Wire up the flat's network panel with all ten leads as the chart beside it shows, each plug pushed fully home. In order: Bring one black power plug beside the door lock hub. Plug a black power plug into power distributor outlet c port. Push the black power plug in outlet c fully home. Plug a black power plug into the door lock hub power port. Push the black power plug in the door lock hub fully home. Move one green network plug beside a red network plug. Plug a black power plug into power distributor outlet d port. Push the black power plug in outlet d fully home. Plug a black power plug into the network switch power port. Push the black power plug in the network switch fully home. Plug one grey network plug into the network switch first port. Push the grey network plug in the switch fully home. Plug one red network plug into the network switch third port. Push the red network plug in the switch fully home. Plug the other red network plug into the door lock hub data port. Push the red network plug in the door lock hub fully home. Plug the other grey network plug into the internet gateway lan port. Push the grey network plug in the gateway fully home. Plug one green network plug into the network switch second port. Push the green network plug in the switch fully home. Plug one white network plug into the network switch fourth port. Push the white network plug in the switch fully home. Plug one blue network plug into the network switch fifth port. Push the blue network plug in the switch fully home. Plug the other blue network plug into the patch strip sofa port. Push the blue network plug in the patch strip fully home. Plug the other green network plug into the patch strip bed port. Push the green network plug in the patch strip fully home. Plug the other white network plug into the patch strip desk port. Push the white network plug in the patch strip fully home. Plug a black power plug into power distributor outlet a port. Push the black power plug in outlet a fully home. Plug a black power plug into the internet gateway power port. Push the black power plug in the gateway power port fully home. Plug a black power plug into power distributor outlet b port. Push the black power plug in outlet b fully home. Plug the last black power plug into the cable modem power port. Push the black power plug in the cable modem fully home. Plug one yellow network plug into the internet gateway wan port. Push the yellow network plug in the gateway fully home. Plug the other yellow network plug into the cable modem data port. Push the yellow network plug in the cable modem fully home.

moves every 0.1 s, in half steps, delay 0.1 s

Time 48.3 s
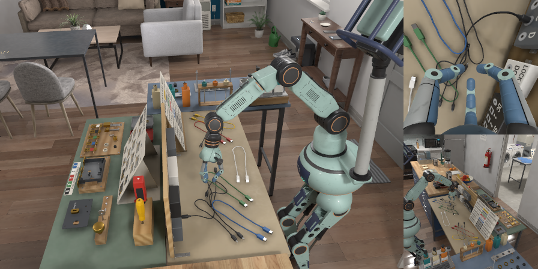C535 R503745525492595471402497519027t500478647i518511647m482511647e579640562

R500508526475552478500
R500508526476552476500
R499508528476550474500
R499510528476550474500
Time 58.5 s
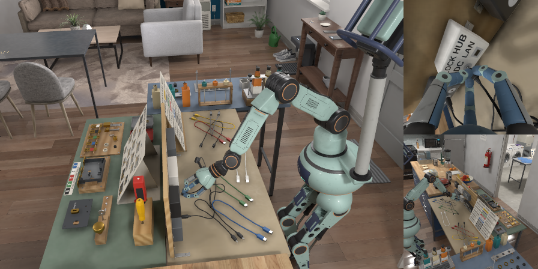C535 R477757516421561489560579508003t500496644i511505647m488504646e575651548

R490502500
Rt500507496i481490488
hold
hold
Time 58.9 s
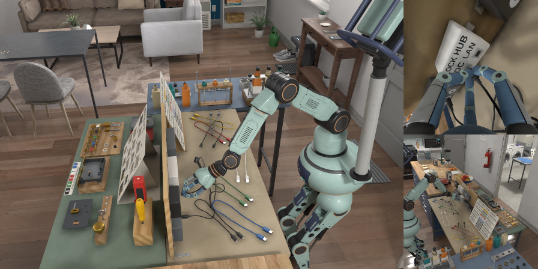C535 R477757516422561489560579508003t500497644i511505647m488504646e574651548

hold
R496502499t500503498i490495494m510496495
Rt500499500i499500500m501500500
R496502499t500498500i502501500m498501500
R502500500t500496500i503502500m497502500
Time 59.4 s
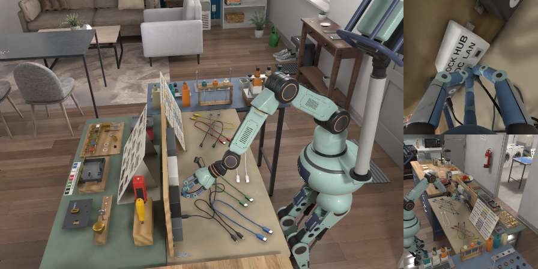C535 R477757516421561489560579508006t500496644i512506647m486505647e574651548

R526498502t500496500i503502499m497502499
R548494504
R538494502i501501500m501500500
Rt500496501i500501500m502500500
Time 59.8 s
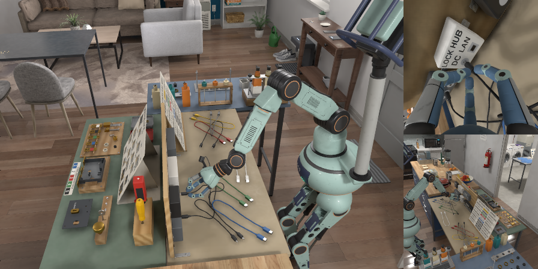C535 R483756517421561489560579508012t500492644i515507646m484506646e577648549

Rt500494502m502501500
Rt500494502i499500500m501502500
Rt500496502i499500500
Rt500502501i496498500m504499500
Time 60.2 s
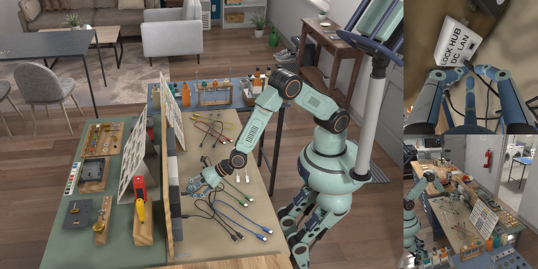C535 R484756517421561489560579508015t500486645i515508646m486507646e577647549

R496500499t500503501i496498500
R494498499t500504500i496498500
R494500501t500505500i495498500m504498500
R496502501t500505500i495498500
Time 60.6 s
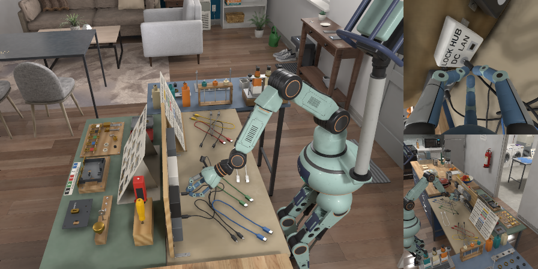C535 R483756517421561489560579508007t500490646i510506647m490506646e577648549

R496504499t500505500i495498500m504498500
R494504499t500504500i495497500m504498500
R492502499m504498500
R492500499t500501500i498498499m503498500
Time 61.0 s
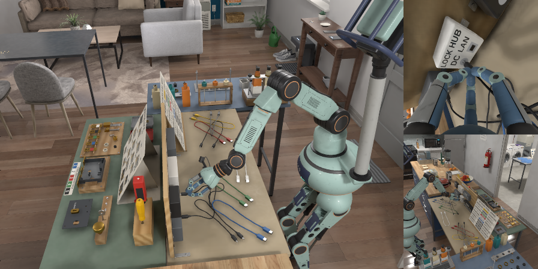C535 R482757517421561489560579508000t500493647i507505648m492505647e576649548

R488496498t500504498i494495496m505497497
R482494497
R480494497500500502500
R478494496t500503498
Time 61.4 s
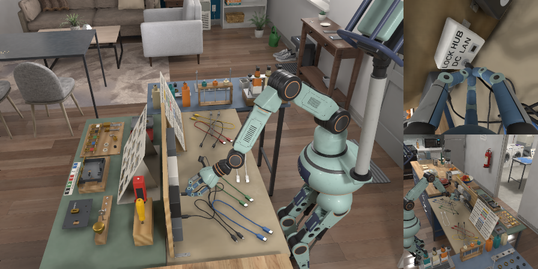C535 R481756517422561489561579508001t500495647i507508648m492507648e576649549

R476496496
R474496496t500504497i491491494m508492495
R480500497t500502499i494493496m505494497
R478498496
